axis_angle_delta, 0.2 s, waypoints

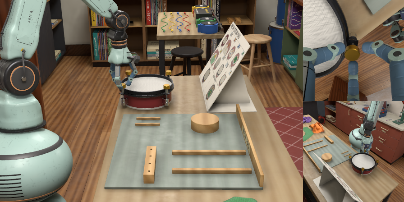R 247 -309 961, 1 -2 -100, -34 94 -2, 32, tips 0 -24 146, 21 12 146, -21 12 146. Base. Camera -1341 -509 1538, 92 5 -38, 4 -100 -3

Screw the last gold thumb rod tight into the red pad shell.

position: 0.1 0.0 -0.3; rotation: 0.99 -0.10 0.00 0.7; gripper: 3.2; thumb: 0.0 0.0 0.0; index: 0.0 0.0 0.0; middle: 0.1 0.0 0.0
base: 0.0 0.0 0.0
